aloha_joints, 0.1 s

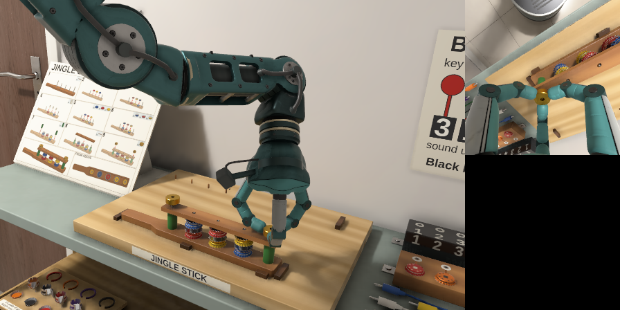R joints 26 33 53 -32 -105 -61, 455 -243 87, 4 2 -100, 85 52 5, 20, tips 0 -19 135, 16 9 135, -15 9 135. Torso joints 827. Base. Camera -70 -461 414, 82 46 -33, 51 -86 5
[0.461, 0.576, 0.924, -0.563, -1.834, -1.068, 0.13, 0.000, -0.019, 0.135, 0.016, 0.009, 0.135, -0.015, 0.009, 0.135, 0.827, 0.000, 0.000, 0.000]

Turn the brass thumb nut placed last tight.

[0.506, 0.695, 0.700, -0.352, -1.949, -0.600, 0.03, 0.000, -0.011, 0.131, 0.006, 0.003, 0.128, -0.006, 0.003, 0.129, 0.827, 0.000, 0.000, 0.000]
